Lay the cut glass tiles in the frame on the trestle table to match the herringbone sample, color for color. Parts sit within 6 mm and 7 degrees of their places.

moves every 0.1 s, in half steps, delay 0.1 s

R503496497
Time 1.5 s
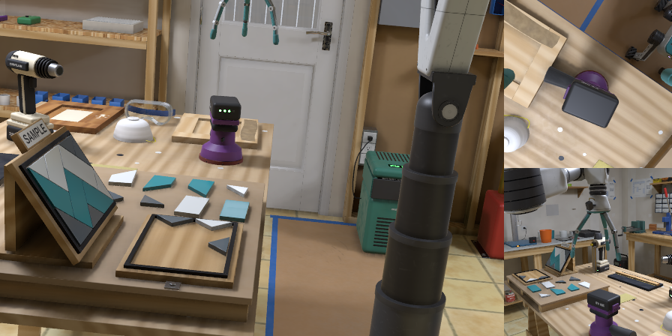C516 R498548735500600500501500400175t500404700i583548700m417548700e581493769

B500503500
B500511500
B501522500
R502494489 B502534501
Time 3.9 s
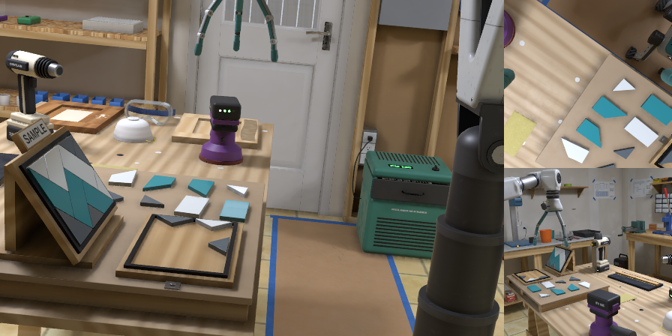C516 R494549648500600499502499400175t500404700i583548700m417548700e577493682

R495496479500504500500t500503500i498499500m502499500 B500500500
R487500470500508500500t500508500i493496500m507496500
R476512457500512500500t500512500i490494500m510494500
R469522448500516500500t500511500i490495500m510495500
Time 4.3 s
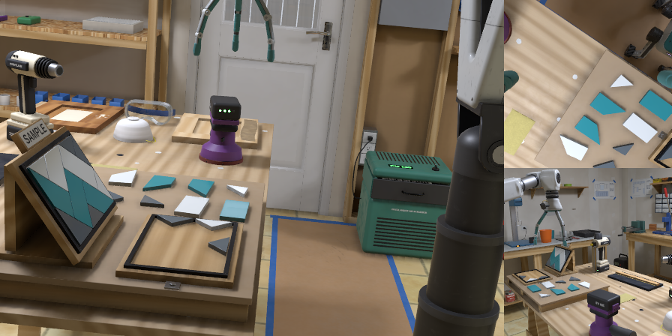C516 R491550643500600499497499400157t500415700i574542700m426542700e574494681

R464538438500520500500t500511500i491495500m509495500
R463550434501524501500t500511500i491495500m509495500
R463560434501524501500t500511500i491494500m509494500
R463564437501524501500t500511500i491494500m509494500
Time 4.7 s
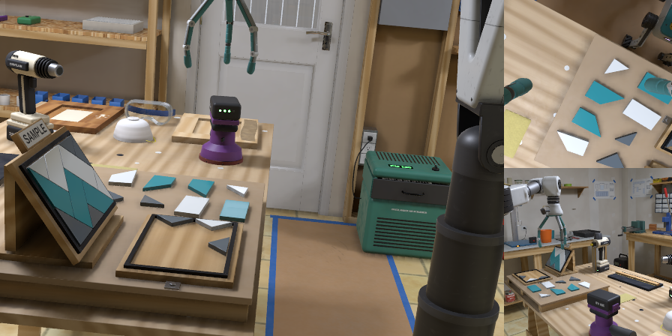C516 R485557634500600500485500401132t500428700i563537700m437537700e564499678

R466570440500524500500t500511500i491494500m509494500
R469572442500524500500t500511500i490495500m510495500
R467574444500524500500t500511500i490495500m510495500
R469574445501526501500t500511500i490495500m510495500
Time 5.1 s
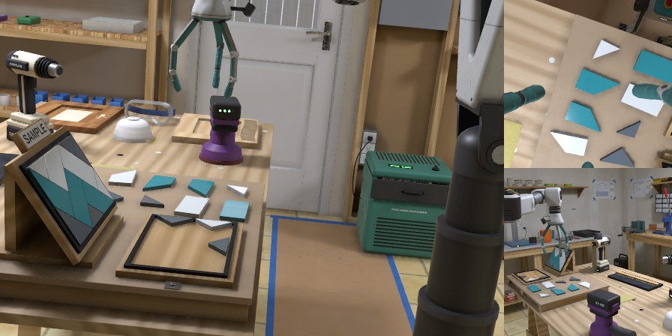C516 R479570624501600500471500404103t500443700i551529700m449529700e555506673

R469576445500526503500t500511500i490494500m510494500
R470576446500524503500t500512500i490494500m510494500e463534469
R470576446499524501500t500512500i490494500m510494500e464536468
R469574445500524500500t500512500i490494500m510494500
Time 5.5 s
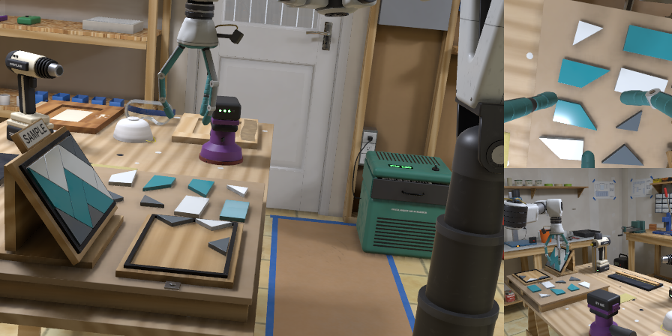C516 R473584615501600500457500410072t500459700i538522700m462522700e548513667

R467572444500524500500t500512500i489494500m511494500
R467572441501524501500t500506500i489494500m511494500
R466568440500524503500t500506500i495497500m505497500
R464566438500524503500t500501500
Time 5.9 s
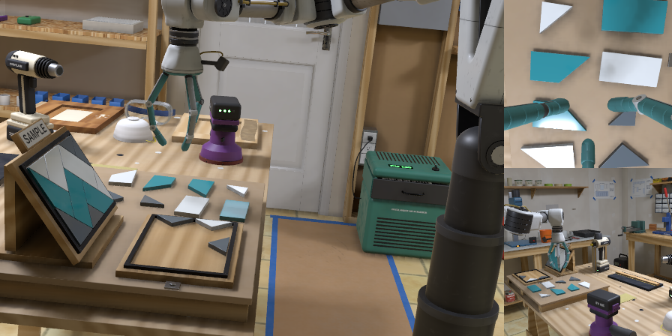C516 R467597605501600500444501417045t500471700i525515700m475515700e540521659

R461562435500524503500t500510498i490494497m510494497
R463560434501524501500t500502500i497498500m503498500
R466552440501524501500t500507498i492495498m508495498
R472544448500522500500t500497501i503502501m497502501
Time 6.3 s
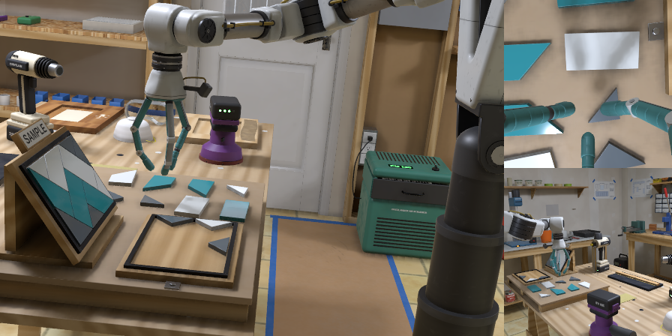C516 R460607595501600501433501426032t500477699i520511699m480511699e533528648

R481536464499518501500
R490528478499512501500
R498516490
R500506497501504501500t500499500i501500500
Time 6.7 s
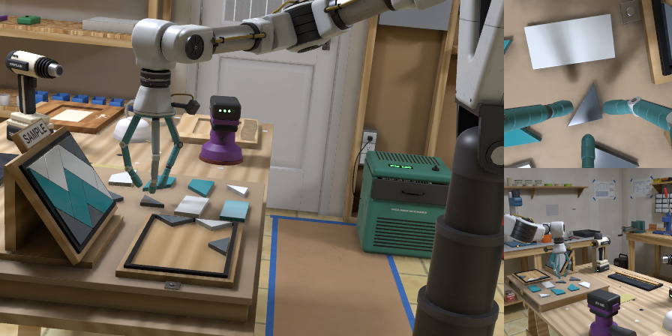C516 R457613590501600500427501432038t500474700i522513699m478513699e531531643

Rm499500500
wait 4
R503496497
R504494496
hold
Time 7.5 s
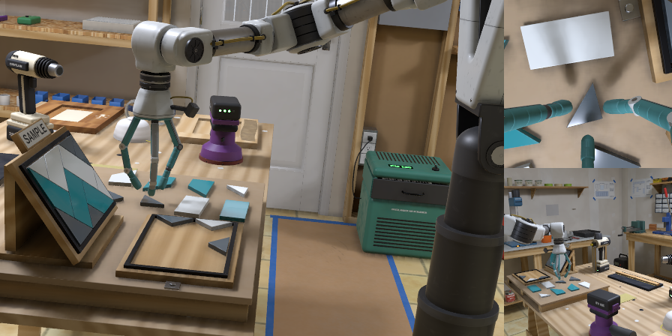C516 R457614590500600501426501432040t500473700i523513699m477513699e531532643

hold
hold
R499512501499500501500
R497526503
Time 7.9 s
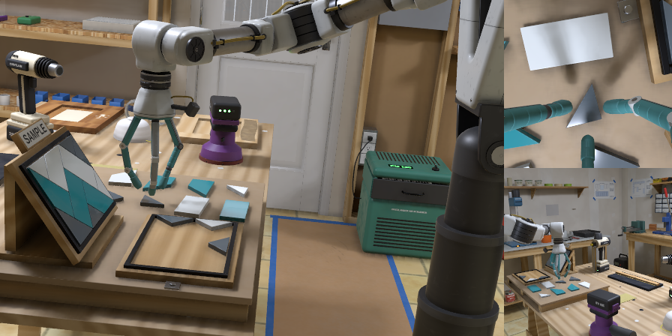C516 R457614590500600500426500432040t500473700i523513699m477513699e531532643

R497534503
R499530501
R501524499
R503516497
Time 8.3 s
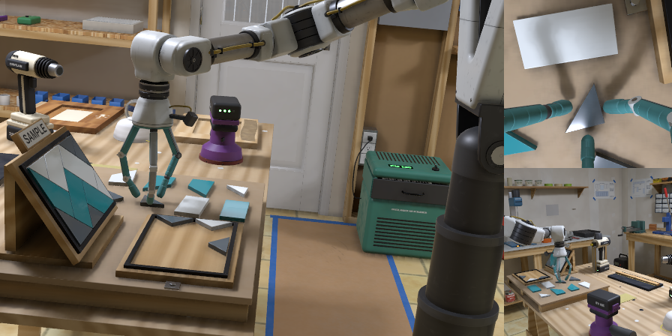C516 R456620591500600500426500432040t500473700i523513699m477513699e532534642

R503508497
R501502499
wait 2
Rt500506500i496498500m504498500
hold
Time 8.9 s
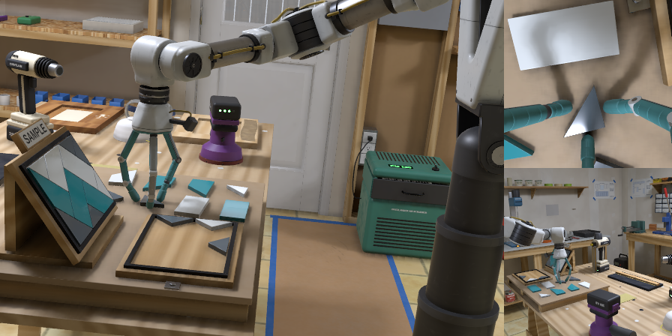C516 R456621591500600500426500433039t500473700i523513699m477513699e532534642

Rt500506500i496498500m504498500
Rt500506500i496498500m504498500
Rt500506500i496498500m504498500
Rt500506500i500500501m500500501
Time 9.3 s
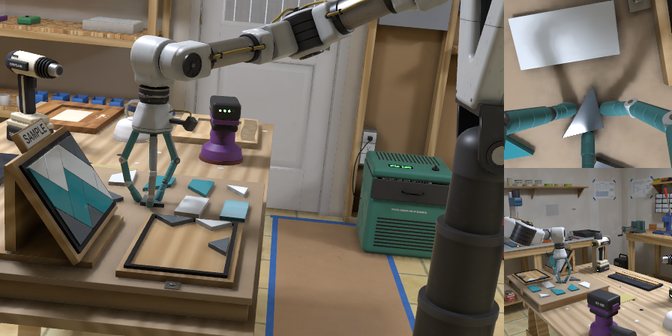C516 R456620591500600500426500433028t500481700i518511700m482511700e532534642

Rt500505498i495497498m505497498
Rt500507497i490494496m510494496
R503494497
R503484497m508495497
R503474497500494500500i492495497
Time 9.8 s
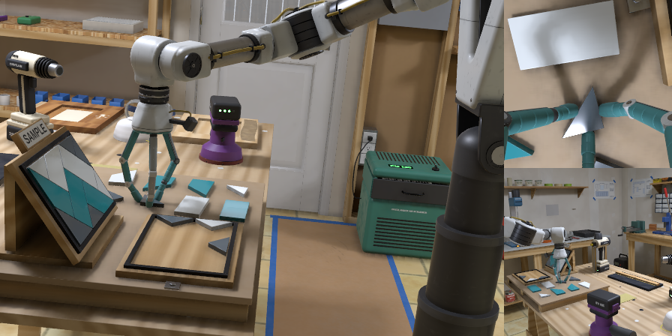C516 R456620590500600500426500432025t500482699i517510699m483510699e532534642

R504470496500482500500e495482506
R507468490503464500500e492476506
R515466481504444498500
R521464471507428498500
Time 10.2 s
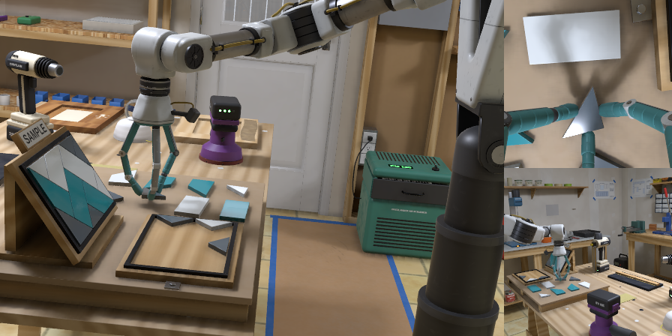C516 R457614589500600501444501417025t500482699i517510699m483510699e530531643

R528466460507416498500
R533472452505410497500
R534480447507408495500
R532486443508408494500
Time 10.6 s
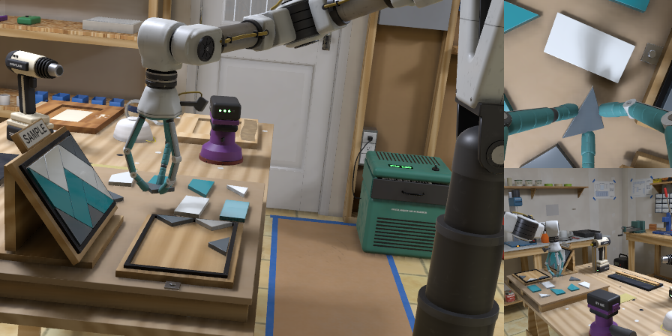C516 R462610582500600505487505401025t500482699i517510699m483510699e528528642

R529492440508408494500
R526496438507408493500e473486470
R525498436508408491500
R521496435507408490500
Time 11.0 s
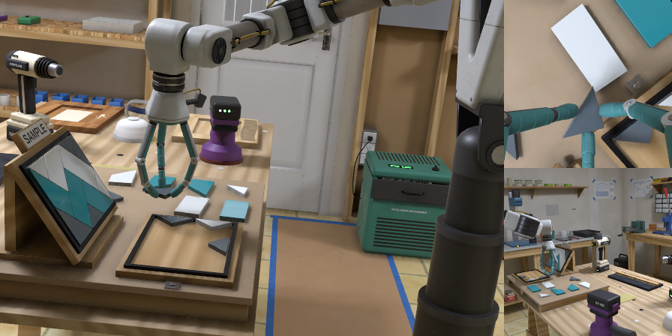C516 R466610573500600509541509409025t500482699i517510699m483510699e523526636

R516498434507408490500
R511498434507408490500
R505500435508408488500
R502502438508412488500
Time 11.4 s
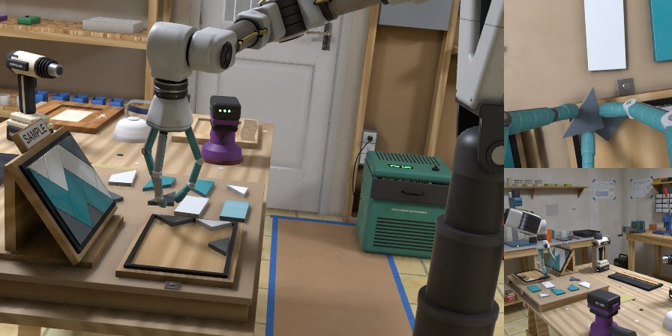C516 R468610562500599514583508445025t500482699i517510699m483510699e518524627

R498506445506416487500
R498508458505426488500
R499508472504442490500
R499506483503462494500
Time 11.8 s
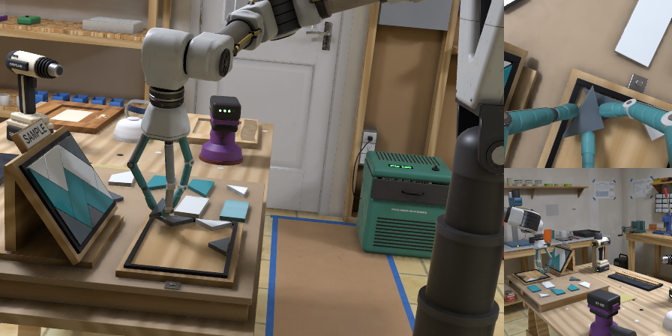C516 R467612554501598518599501490025t500482699i517510699m483510699e514523619

R500502492501480499500
hold
hold
hold
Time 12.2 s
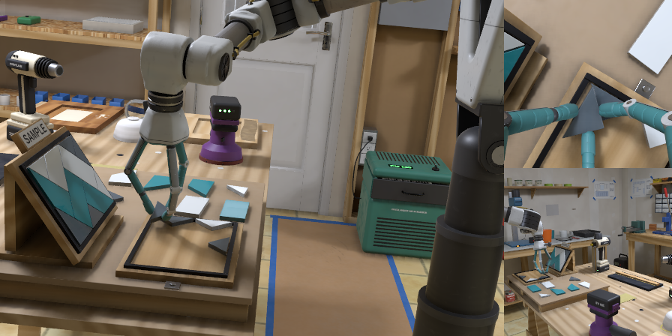C516 R467612553500598518600501496025t500482699i517510699m483510699e513523618

R500504497
R500510497
R500516497
R501516496501498501500
R503514497
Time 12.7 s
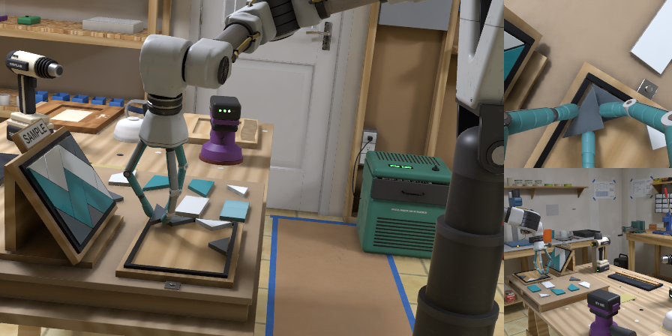C516 R466614553500598518600501496025t500482699i517510699m483510699e513524617

R503510497
R501504499500500500500
hold
hold
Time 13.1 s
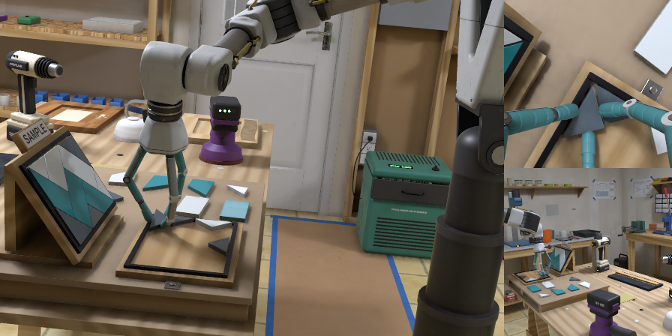C516 R466616553499598518600501497025t500482699i517510699m483510699e513525616

Rt500505499i494496498m506496498
Rt500502500i498499500m502499500
Rt500499500i501500500m499500500
Rt500499500i501500500m499501500
Rt500498500i501501500m499501500
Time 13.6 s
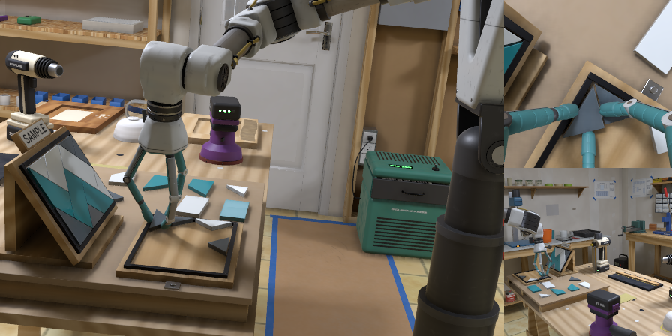C516 R466616553499598518600501496029t500480700i518511699m482511699e513525616

Rt500497500i502501500m498501500
Rt500496500i502501500m498501500
hold
Rt500498500
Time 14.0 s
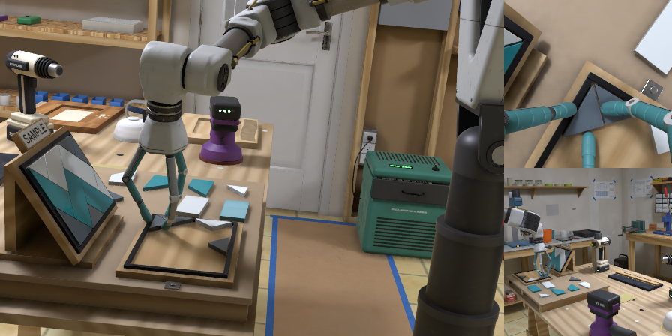C516 R466616553499598518600501496034t500477700i520512699m480512700e513525616

hold
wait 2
R503486500t500495500i505502500m495502500e496486504
R504472501500502500500t500489500i510505500m490505500e496482510
R508460515499510501500t500485500i514508500m486507500
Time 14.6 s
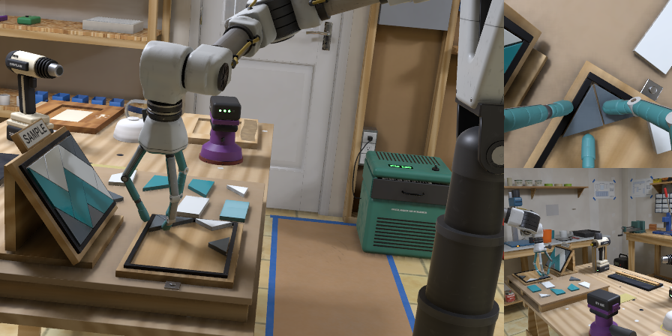C516 R466614553499598518600501496046t500470700i526515700m474515700e513523617

R516458536495520503500t500488500i511506500m489506500
R525464568490536505500
R532476593488550508500t500498500
R538490610485562508500
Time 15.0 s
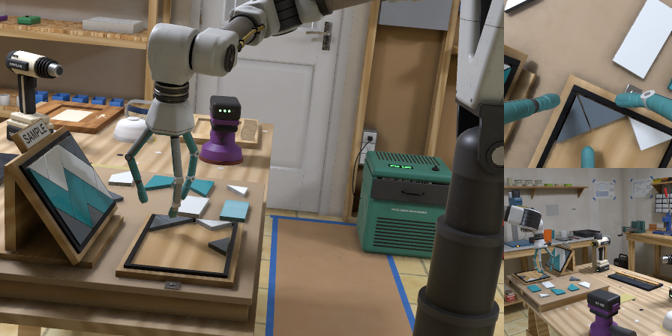C516 R470609562499599514598504478070t500458700i536521700m464521700e518521630

R540500614483568507500
R538512601483568504500
R530522583485564502500
R521528554489552501500
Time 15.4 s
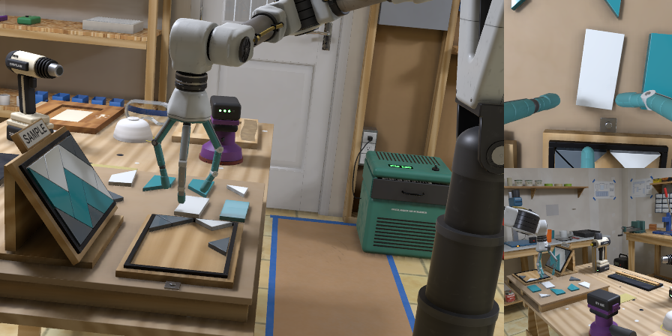C516 R476610580500600504581503442070t500458700i536521700m464521700e531522649

R512530532492540500500
R506520511496524499500
hold
hold
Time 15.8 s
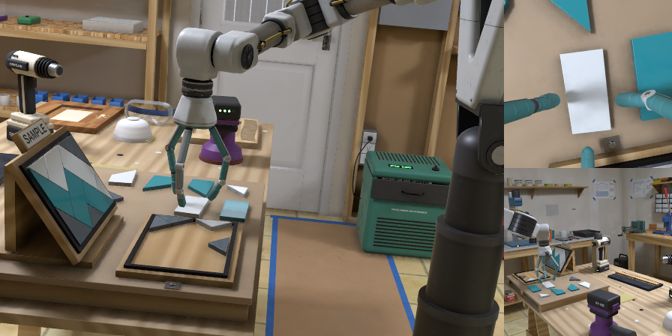C516 R477615584500600500569500428070t500458700i536521700m464521700e535524653

hold
hold
R500512500
R500526500
R500534500499500501500
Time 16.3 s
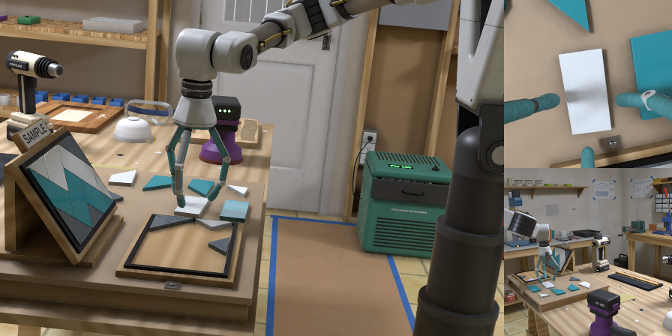C516 R477616584500600500569500428070t500458700i536521700m464521700e535525652

R501530499
R501518499
hold
hold
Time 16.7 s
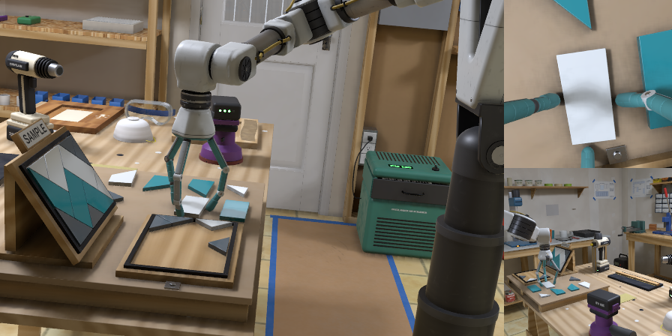C516 R477621584500600499569500428071t500458700i536521699m464521700e536527652

hold
Rt500505500i496498500m505498500
hold
Rt500505500m504498500
Rt500505500i496498500m504497500
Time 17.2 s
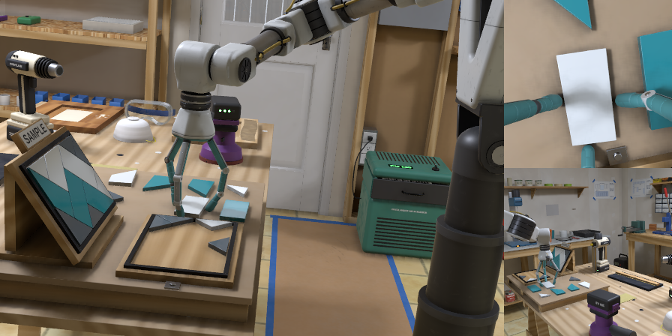C516 R477621584500600499569500428064t500463700i535520699m468519700e536527652

Rt500505500i496498500m504497500
Rt500505500i496498500m505497500
Rt500501500i496498500m500499500
R504502498t500499500i499500500m499500500
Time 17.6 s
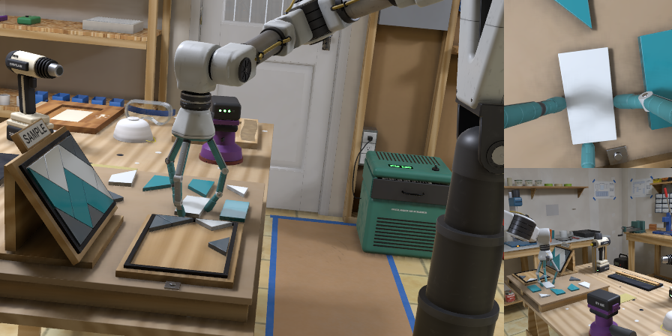C516 R477621584500600499569500428058t500466700i533519699m470517700e536527652

Rt500505499i495497499m506496499e499494501
Rt500510498i489494498m512493497
Rt500512498i487493498m514492497
Rt500510498i487493498m513493497
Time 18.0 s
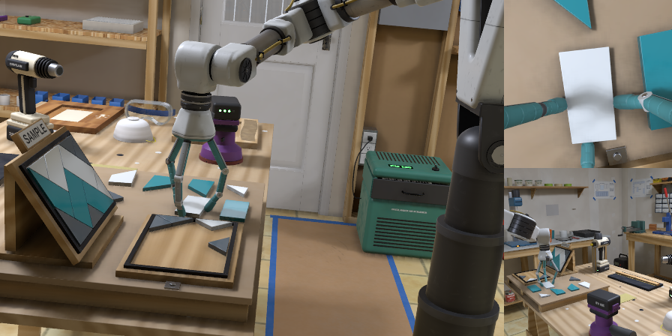C516 R477621584500600499569500428054t500469699i532519699m472516699e536526652

R501494499m511494497
R501486499
R503472494501502501500
R501460487503510503500t500508498i487491497m511495498
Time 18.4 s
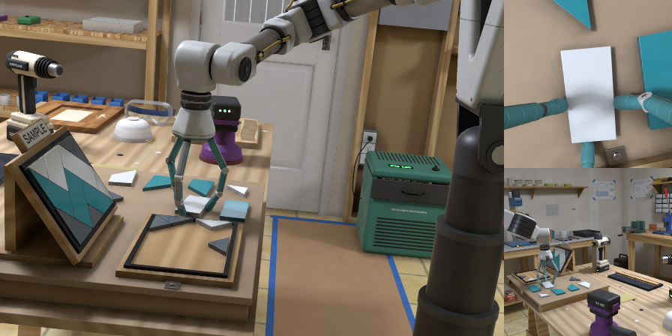C516 R477619584500600499569500428053t500469699i532519699m473515699e536525652

R500452470503520505500
R496448445503530505500
R494456420505538507500
R493470394505544507500m511497498
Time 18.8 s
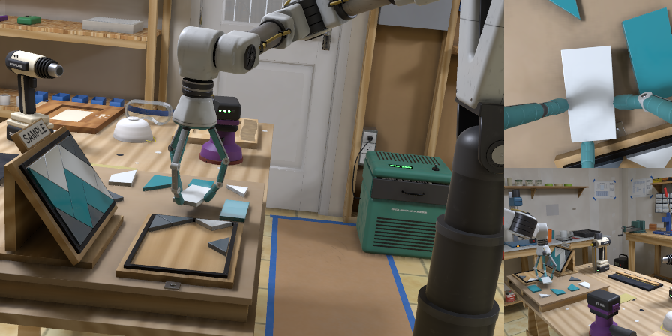C516 R476612577497600502557503418053t500469699i532519699m473515699e532525648

R492484380505548510500
R490492373503550511500
R491498382503550511500
R492502396503548511500
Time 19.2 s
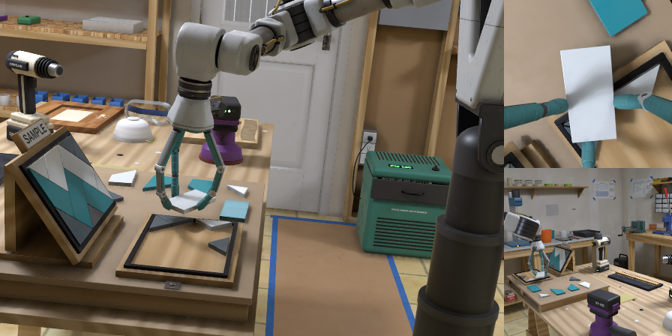C516 R474610557492600506531508405053t500469699i533519699m474516699e523531632

R494506420502540510500
R498510442500532508500
R500508465499520507500
hold
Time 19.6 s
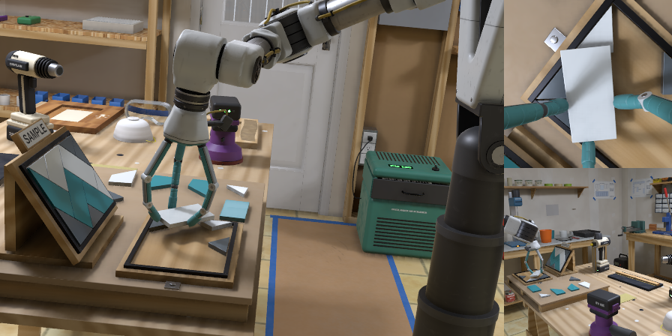C516 R472612545489599509510510401053t500469699i533519699m474516699e520536621

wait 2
R503498497500500500500
R503498497
R500502497
R496506499500496497500
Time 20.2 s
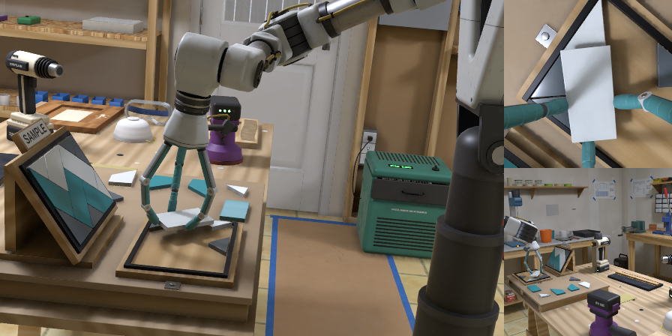C516 R472612545488599508508509401053t500469699i533519699m474516699e521536621

R494512497500494497500e496494499
R497514497
R500514497
R503512497
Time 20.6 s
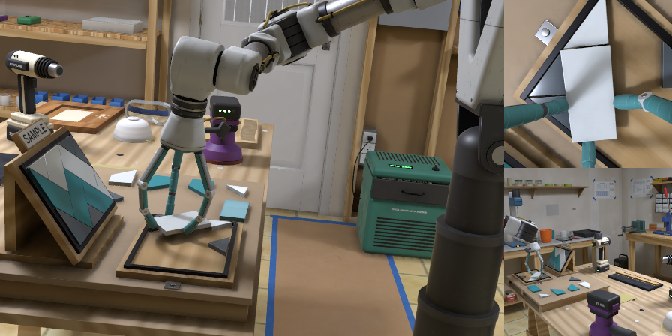C516 R471615545489599508511509401053t500469699i533519699m474516699e520536620

hold
hold
hold
R503498500
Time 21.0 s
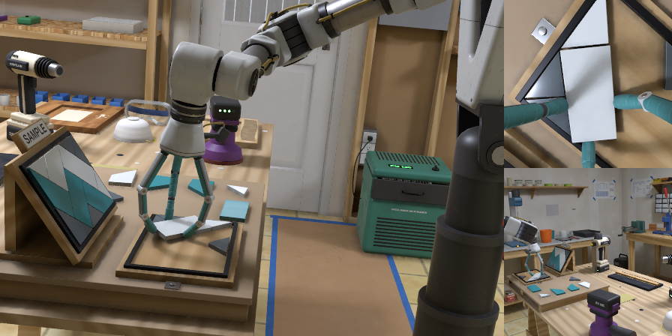C516 R471616545489599508511509401053t500469699i533519699m474516699e520536620

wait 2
Rt501507499i487492497m510497498
R503498497t500505499i490494498m507498499
Rt500502500i497498500m502499500
Rt500499500i501500500m499500500
R501498499t500499500i501500500m499500500
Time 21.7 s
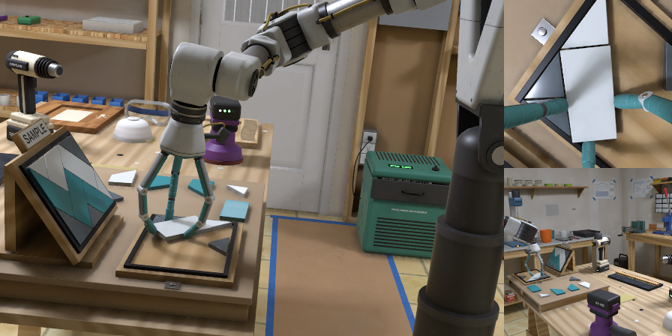C516 R471616545489599508511509401056t500468699i534520700m472517700e520536620

Rt500498500i501501500m499501500
Rt500498500i502501500m498501500
Rt500494500i504502500m494503500
Rt500494500m494503500
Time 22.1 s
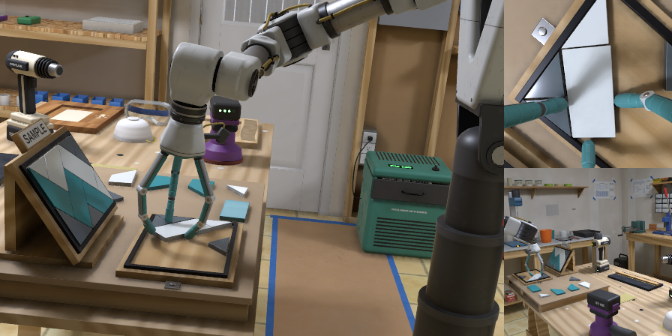C516 R471616545489599508511509401061t500465699i536520700m470518699e520536620

Rt500495500i502502500
Ri502502500
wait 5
R503500497
hold
hold
R500500500
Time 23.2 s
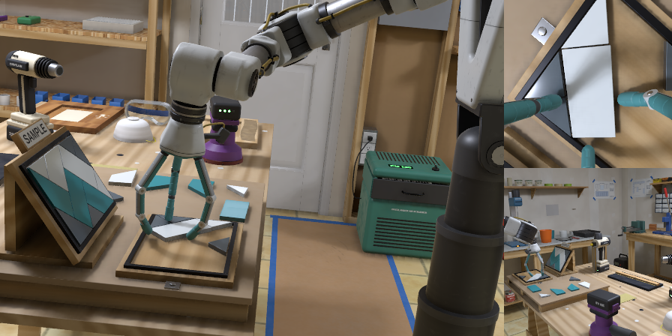C516 R471616545489599508511509401069t500460699i538522699m466520699e520536620

R497500503i502501500
hold
R496498504
Ri500500501
R500500503
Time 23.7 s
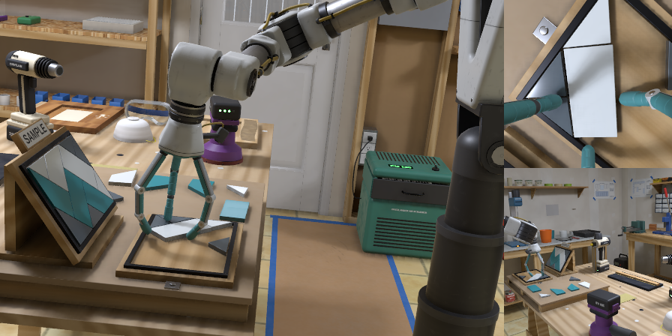C516 R471616545490599508511509401071t500460699i540524699m466520699e520536621

R504500498i499499501
R505500497
Ri499498500
R503500497
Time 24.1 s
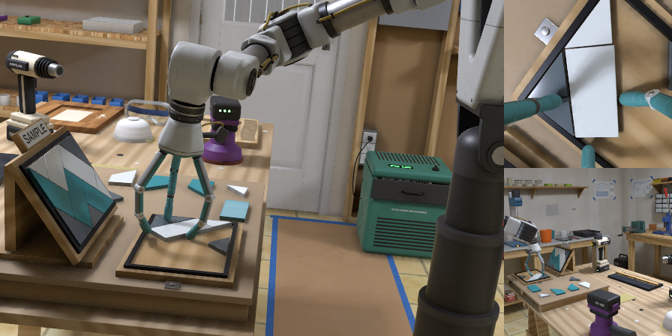C516 R471616545490599508511509401070t500460699i539523700m466520699e520536621

R503500497
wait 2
R501486499
R501472501501502501500i500499500
R502460515499512501500i499499500
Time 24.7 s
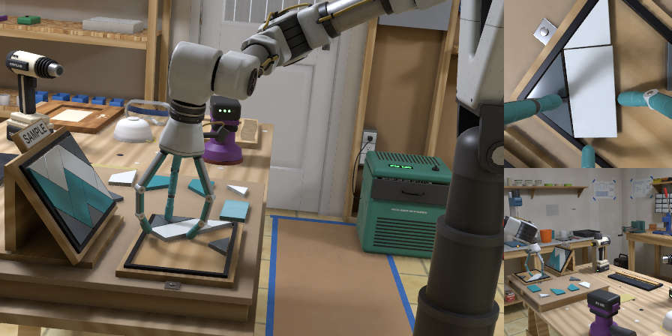C516 R471615545489599508511509401069t500460699i539522700m466520699e520536621

R506460535496526502500i498499500
R509466565493546502500i497499500
R512476589493564502500i497499500
R513486606490578502500
